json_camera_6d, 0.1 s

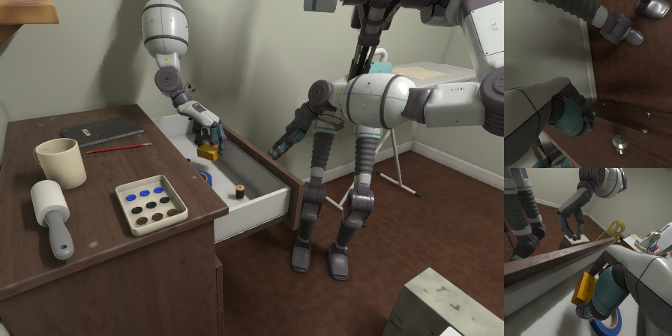R -143 -69 1003, 7 88 46, 85 19 -49, 43, tips 22 14 153, 22 100 154, 8 56 78. L 81 -49 1001, -70 71 -6, 5 -3 -100, 0, tips 21 -49 153, 30 -64 155, 6 -63 154. Camera 557, 4 -85 -52
{"right": {"position": [-0.143, -0.069, 1.003], "rotation": [0.522, -0.429, 0.737, 0.850, 0.188, -0.492], "gripper": 0.043, "thumb": [0.022, 0.014, 0.153], "index": [0.022, 0.100, 0.154], "middle": [0.008, 0.056, 0.078]}, "left": {"position": [0.081, -0.049, 1.001], "rotation": [0.709, 0.705, 0.017, 0.053, -0.029, -0.998], "gripper": 0.000, "thumb": [0.021, -0.049, 0.153], "index": [0.030, -0.064, 0.155], "middle": [0.006, -0.063, 0.154]}}

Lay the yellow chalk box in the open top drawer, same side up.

{"right": {"position": [-0.143, -0.069, 1.002], "rotation": [0.522, -0.429, 0.737, 0.850, 0.188, -0.492], "gripper": 0.028, "thumb": [0.022, 0.025, 0.152], "index": [0.023, 0.089, 0.153], "middle": [0.008, 0.056, 0.078]}, "left": {"position": [0.060, -0.036, 1.001], "rotation": [0.707, 0.707, 0.012, 0.055, -0.037, -0.998], "gripper": 0.000, "thumb": [0.022, -0.052, 0.152], "index": [0.030, -0.061, 0.154], "middle": [0.006, -0.062, 0.153]}}
